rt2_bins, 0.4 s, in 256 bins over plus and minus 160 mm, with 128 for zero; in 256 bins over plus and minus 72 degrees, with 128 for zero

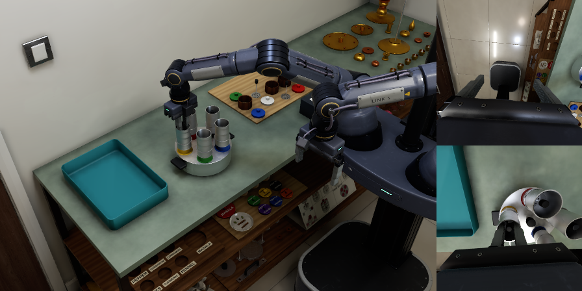R 490 -570 975, 0 0 -100, -100 -6 0, 18. L 445 -33 1129, 0 0 -100, 0 -100 0, 110. Base. Camera 1230 483 2011, -49 -57 -66, -75 66 -2

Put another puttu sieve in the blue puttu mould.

0 109 124 163 128 128 128 205 128 128 128 128 128 128 0 128 128 128
